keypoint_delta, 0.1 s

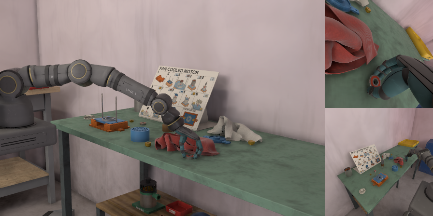R 104 450 1365, -1 100 -1, 100 1 -8, 26, tips 13 20 104, 20 58 105, 5 59 105. Base. Camera 463, 0 20 98, 100 -1 0

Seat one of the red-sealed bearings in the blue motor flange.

R500495500514500499484499502t500510498i499495499m500495499
